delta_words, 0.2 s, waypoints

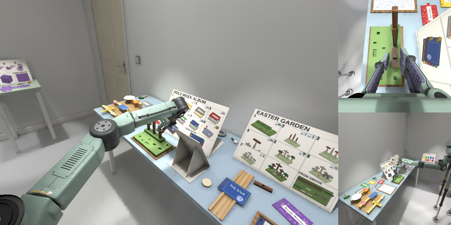R -37 526 806, -40 81 42, 73 1 68, 27. Base. Camera 1439, 1 46 89, 100 -2 0

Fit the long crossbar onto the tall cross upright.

R left 1 up 1 open 2 B499499500
